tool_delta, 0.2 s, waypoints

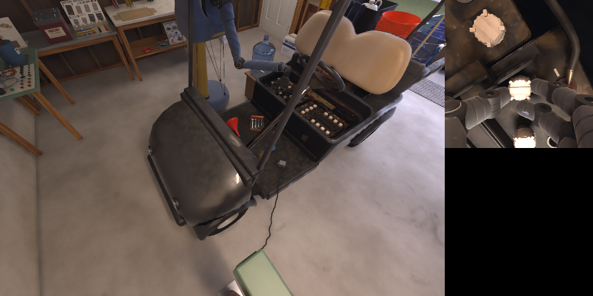R 641 1291 1695, 0 100 0, -100 0 7, 14, tips 0 -21 176, 15 23 178, -15 7 173. Base. Camera 1822, 0 81 59, 100 0 0

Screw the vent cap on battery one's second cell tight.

R500499499500500527486t500517493i500481494m500501500 B500500500
